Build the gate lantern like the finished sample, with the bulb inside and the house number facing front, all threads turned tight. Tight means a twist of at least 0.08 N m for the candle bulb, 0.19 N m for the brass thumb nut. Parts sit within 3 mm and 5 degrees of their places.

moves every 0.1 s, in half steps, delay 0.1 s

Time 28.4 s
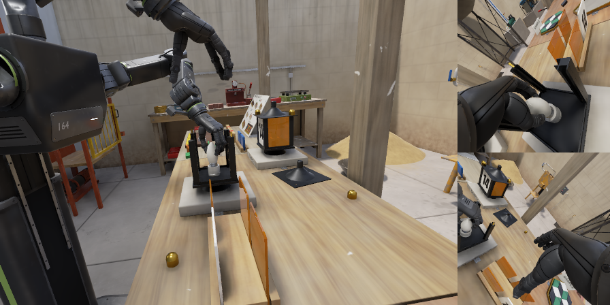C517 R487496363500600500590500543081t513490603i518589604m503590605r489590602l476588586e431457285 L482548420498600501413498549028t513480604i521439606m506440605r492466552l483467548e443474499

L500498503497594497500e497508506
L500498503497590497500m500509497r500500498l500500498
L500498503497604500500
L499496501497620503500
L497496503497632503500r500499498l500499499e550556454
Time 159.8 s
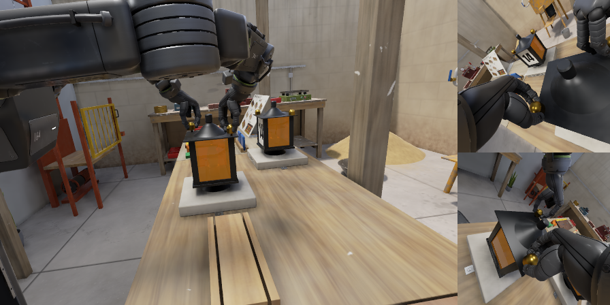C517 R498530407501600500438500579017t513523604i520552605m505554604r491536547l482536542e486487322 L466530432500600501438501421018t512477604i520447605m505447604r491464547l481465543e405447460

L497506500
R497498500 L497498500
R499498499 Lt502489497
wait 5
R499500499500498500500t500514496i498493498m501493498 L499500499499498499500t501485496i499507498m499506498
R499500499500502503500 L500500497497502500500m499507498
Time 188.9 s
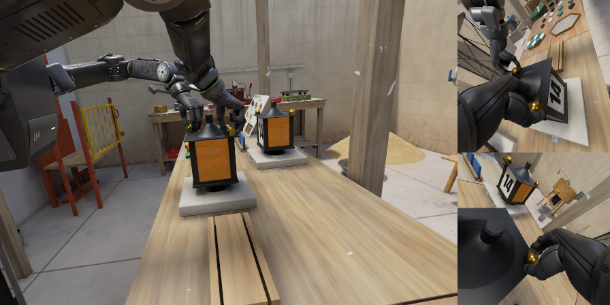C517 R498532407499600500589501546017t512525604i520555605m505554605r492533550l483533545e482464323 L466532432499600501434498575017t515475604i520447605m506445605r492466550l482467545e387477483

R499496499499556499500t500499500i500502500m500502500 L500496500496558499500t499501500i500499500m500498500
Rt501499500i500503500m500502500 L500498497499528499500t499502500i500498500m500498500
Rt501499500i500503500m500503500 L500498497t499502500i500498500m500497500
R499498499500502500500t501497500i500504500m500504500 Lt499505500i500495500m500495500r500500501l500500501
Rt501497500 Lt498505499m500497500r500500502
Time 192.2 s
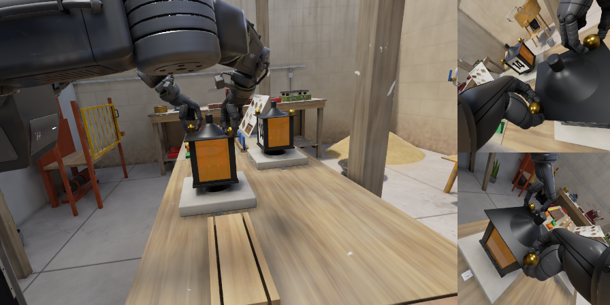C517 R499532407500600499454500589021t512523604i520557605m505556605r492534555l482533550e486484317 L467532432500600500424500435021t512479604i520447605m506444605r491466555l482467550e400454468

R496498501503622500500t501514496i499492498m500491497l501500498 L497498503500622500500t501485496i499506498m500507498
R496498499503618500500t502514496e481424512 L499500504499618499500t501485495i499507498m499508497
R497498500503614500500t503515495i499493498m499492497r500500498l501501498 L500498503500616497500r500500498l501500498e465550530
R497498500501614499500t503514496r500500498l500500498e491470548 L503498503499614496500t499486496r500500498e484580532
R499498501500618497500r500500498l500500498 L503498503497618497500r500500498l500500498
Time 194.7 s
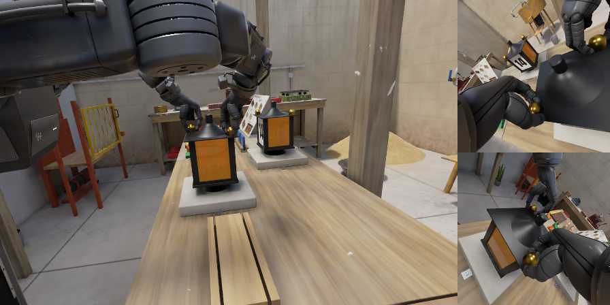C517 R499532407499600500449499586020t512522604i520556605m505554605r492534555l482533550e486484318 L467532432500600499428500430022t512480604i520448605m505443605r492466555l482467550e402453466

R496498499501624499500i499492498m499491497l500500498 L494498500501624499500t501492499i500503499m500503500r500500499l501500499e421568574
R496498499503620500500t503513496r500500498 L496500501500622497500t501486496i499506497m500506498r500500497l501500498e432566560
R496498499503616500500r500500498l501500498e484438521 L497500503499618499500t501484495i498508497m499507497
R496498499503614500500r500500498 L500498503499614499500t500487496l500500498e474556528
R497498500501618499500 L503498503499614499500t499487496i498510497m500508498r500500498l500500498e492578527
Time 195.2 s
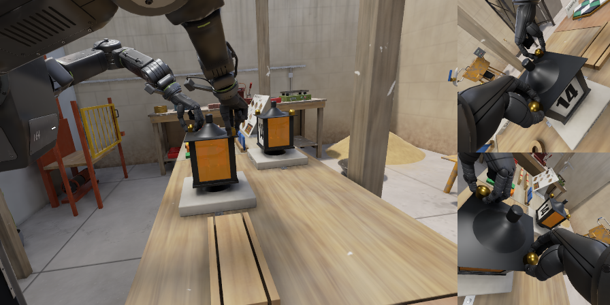C517 R499532407499600499534501594016t511525604i520555605m505553605r492534552l482533547e483467314 L466532431499600500401499511017t514475604i520448605m506444605r492466554l482467549e386464480

R497498500500622497500i499492498r500500498l500500498 L503498503497620497500m500507498r500500498
R497498500500618497500e480472592 L503498503496618496500m500506499r500500498l501500498
R497498500501606496500e471466591 L501498501494608497500t497486496r500500498
Rt502507498i499496499m500496498e473466565 L503498500496564499500t498493498i499505499m500503499r500500499l500500499
R497498500500500497500t500501500i500501500m500501500r500500501l500500501 L501498499499502499500t499500500i500501500m500500499r500500501l500500501
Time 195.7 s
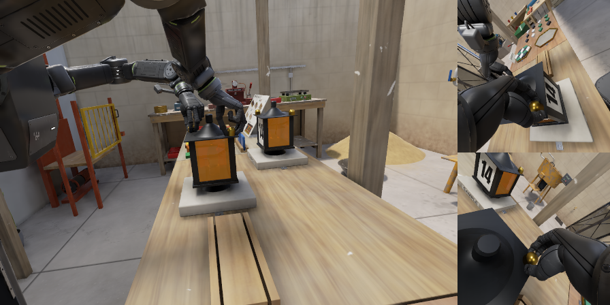C517 R498532407498600500595502532016t511525604i520555605m504553605r492534549l482533544e480461329 L466532432500600501446499584016t516475604i520448605m505446605r492466551l483467546e390479483

R499498499500442500500t500499500e505494459 L501498499500442500500t499501500i500499500m500499500
R499498499500402500500t500499500i500502500m500502500 L501498499500402500500t499502500i500499500m500498500l500500501
R499498499503384500500t500498500i500502500m500502500 L501498499500384500500t499502500i499498500m500498500
R499498499503378500500t500497500i500503500m500502500e517528423 L499500499499380499500t500502500i499497500m500497500
R500498497503380500500t500496500i500503500m500503500 L499500499499382499500t499504500i499493499m500496500r500500501l500500501e500464492
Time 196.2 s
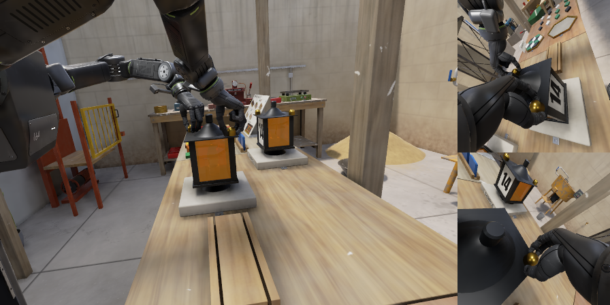C517 R498532407499600499581501559021t511523604i520557605m504556605r492533550l482533545e480460322 L466532432499600501423499564021t516478604i521445606m505444605r492467552l482467547e386474483

R501498499503382500500t500497500m500503500 L500498497499382499500t498504500i500492499r500500502
R501498501504384499500t502501501i500499500m501499500r499500506l500500505e529598467 L501498499500380497500t497499500i500499500m500501500r500500504l500500503
R501500499503378500500t502504501i500495500m501495500 L503498500500376497500t498495500m500504500
R501500496503372500500l500500504 L503498497500372497500i500503500e590448438
R499498496504380501500t500500499i500495500m500495500 L500498497501380499500t500495500i500504500m500504500e592422417
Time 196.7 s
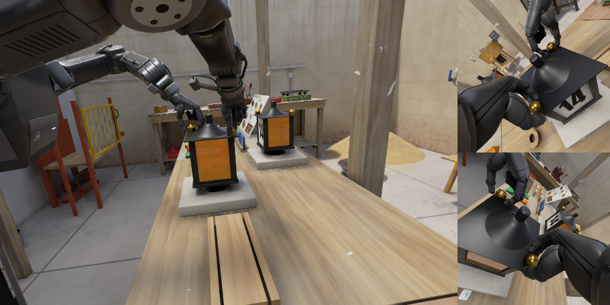C517 R498532408500600499511501599026t512520604i520560605m505558605r492533553l482533548e485475313 L466532432499600499401499487028t513481604i520440605m505441605r492467554l482467549e391468479

R496498499504398501500t500498500i500495500m500499500 L500496500503398500500t500501500i500503500m500504500e581412405
R494498497504432501500t500506499i499497500m500497499r500500499 L499496501503430500500m500501501e552438427
R494498497501464501500t501513497i499495498m500495497r500500498l500500498 Li500504501m500499501
R496498499500488500500t501519494i499493497m500492496r500500497l501500498 Lm500498500
Rt501514496 Li500505500
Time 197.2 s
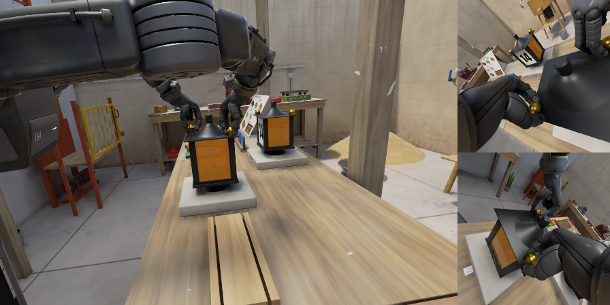C517 R499532407499600501438499579018t513524604i520555606m505555606r491533555l482533550e486487322 L466532432501600499438500421022t512480605i520446605m505445606r492467556l482467550e405454464

R496498499t501515495r500500498l501500498 L496498499t501497500i500502499m500502499
R496498499499502499500r500500498 L496498499500502500500t501492499i499504499m500505499r500499499l500500499
R496498499499524499500r500500498l500500498 L496498499500522500500t501492498i499504498r500500497l501500498e489492505
R496498499499552499500m500491497r500500498l500500498 L496498499500552500500t501492498i499506498m500505499
R497498497500586500500 L496498499500586500500t500490498i499506498m500505498l501500498
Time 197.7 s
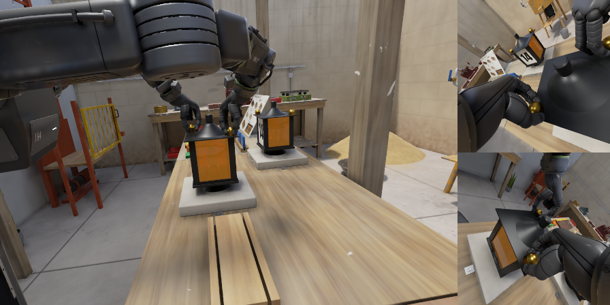C517 R499532407499600500441500580017t513525604i521554605m505554605r491533552l482533547e486486322 L466532432500600500436500423019t513478604i520448606m505445605r492466555l482467549e405453464

R499498499500612500500r500500498l500501498 L496500499500612500500t500489497i499506498m500506497r500500498l500500498e421554579
R497498500501624499500 L497498500500624500500t499488497i499507498m500507497r500500498l500500498
R497498500503622500500e478400491 L496500501500624500500t499487496m500508497r500500498l500500498e424566565
R496498499503618500500r500501498l500501498e480420514 L497500503499620499500t499486496i499508497m500509497r500500498l500500498
R496498499501614501500 L497500503499614499500r500500498e463550533
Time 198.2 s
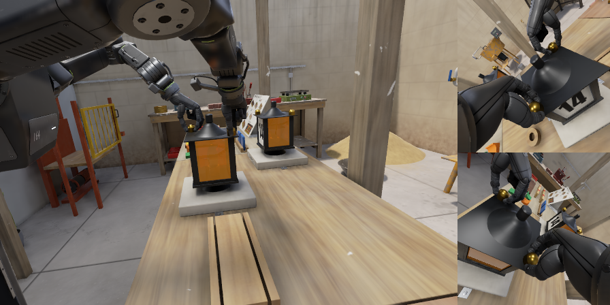C517 R499532407500600499517501599017t512525604i521554605m505554605r492533549l482534544e484472312 L466532431498600500400498493016t514476604i520449605m505446605r492467551l482467546e390461477

R497498500500614500500 L500498503499614496500r500500498l500499498e484572529
R499498499501620499500 L501498501499618496500t498486496e505596526
R497498500501622499500t503514496r500501500 L500498503497622497500
R499498499500614497500e480480589 L500498503496612499500t497485495m499507497r499499499l500499499
R499498499499590499500t502511497i498495499m500493497e472470586 L501498501496590499500t497489497i498506499m499506498
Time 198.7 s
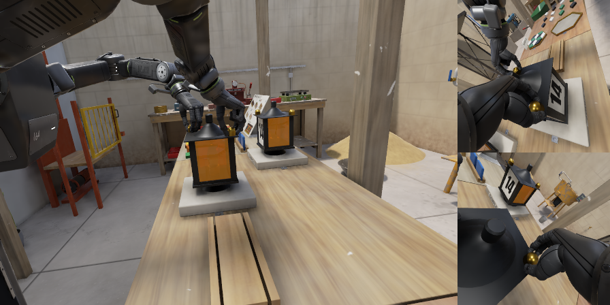C517 R498532407499600500588501548017t512525604i521554605m505555605r492534548l481535543e481462323 L466532432499600502433498574016t515476604i521449605m506446605r492467549l482466544e387476483

R499498499499532499500t500504499i499498500m500498499 L503498500496532499500t499497499i499502499m500502499r500499500
R499498499500470500500t499500500i500501500m500501500r500499500e497488486 L501498499499472499500t500501500i500500499m501500500r501501501l500501501
R499498499499418501500t500499500i501502500m500501500 L501498499500418500500t499502500i500500499m501499500
R497498497500390500500t500499500i501502500m500502500 L501498499501390501500t499502500i500499500m500499500
R499498496500380500500t499498500i500503500m500502500e518526418 L499498499500380500500t499503500i500499500m500498500e473438495
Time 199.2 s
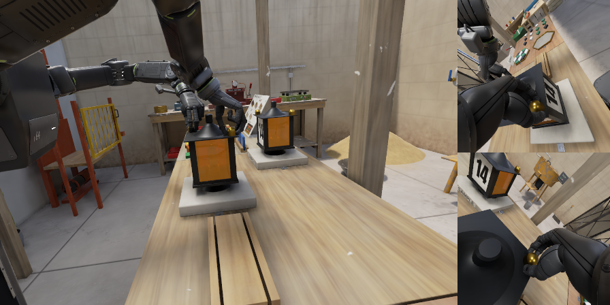C517 R498532407500600500594500535020t513523604i521555605m505556606r492534548l482535543e479458328 L466532432500600500443500582020t516477604i521446605m506445605r492467549l482466544e388479483

R500498497503380500500t499496500i500504500m500505500 L497500497499382499500t499505500i500494500m500495500r500500501e490456493
R501498499503382500500 L497498497499382499500t499505500i499493500m499494500r499500503l500501503
R500498503503382500500t500498500m500504500e529594455 L500498497499382499500t499503500i499492500m499494500
R501498501503380500500t501505500i499496500m500496500r500500508l501498507e532626475 L503498500500378497500t498494500i499503500m499504500r499499505l500501505
R503500497504374501500 L503498497500374497500t498494500i499504500m500504500r500499504e581468455
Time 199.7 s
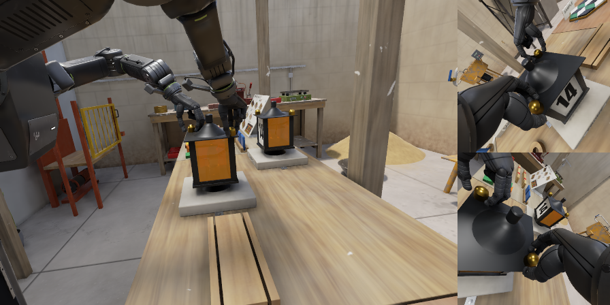C517 R498531407500600498529501596028t512519604i521560605m505561605r492534548l482535543e483468314 L465532432499600500400499506032t514483604i521439605m505439605r492467551l482467546e387470481

R500500494503374503500 L501498496501376499500t499494500m500505500e593442432
R497498497503388503500t500499500i499496500m500495500 L500498497501388499500t499500500i500504500m500505500e588420415
R494498500503424503500i499500500m500495500l500500501 L499496501503424500500t500501500i500504500e561416419
R494498500503486500500t500505499i499498500m500498499 L497498503503486500500i500504500m500500501e513444459
R496500499500548500500t501512497i499496499m500496498r500500498l500500498 L497498500501546501500i500505500m500499500
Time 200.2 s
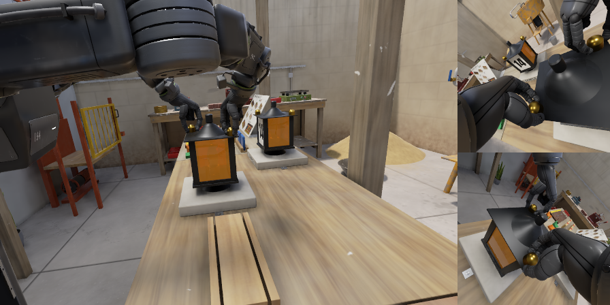C517 R499532407500600500447500584021t513522605i520556605m505555606r492534555l482533550e487486320 L467532432501600499430500428021t512479605i520445605m505445605r492466555l482468550e403457468

R497498497499596499500t501511498m500497498 L496498499500594500500i500504500
R496498499500620500500t502510498m500495498r500500497l501500498 L496498499500618500500i500505500e418548571
R497498500503626500500t502510497i500495498m500494497l501500498 L496500501500626500500t501494499i499502499m500504499e418558568
R497498500503624500500t503512496i499494498m500493497r500500498 L496500501499626499500t501487497i499505498m500507498r500500498l501499498
R497498500503618500500t503514496i499493498r500500498l500500498 L496500501499620499500t502482495i498508497m500509497
